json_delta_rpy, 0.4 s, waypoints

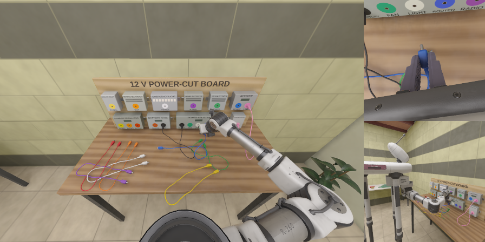R 784 -105 906, 51 14 -85, 24 -97 -1, 13. Base. Camera 254 5 1442, 76 4 -65, 6 -100 0

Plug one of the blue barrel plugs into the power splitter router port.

{"arm": {"position": {"x": 54.6, "y": -29.4, "z": -30.7}, "rotation": {"roll": 0.1, "pitch": -0.1, "yaw": -10.1}, "grip": 0.00}}
